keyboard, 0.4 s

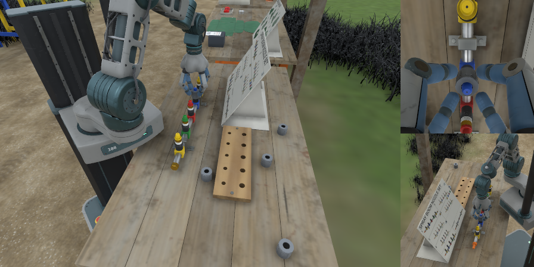R -28 483 854, 0 100 0, 58 0 -81, 44, tips 0 -32 158, 31 0 157, 0 31 157, -31 0 157. Base. Camera 588, -1 65 76, 100 2 0

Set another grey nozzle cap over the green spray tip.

> d11 r42 s28 q8
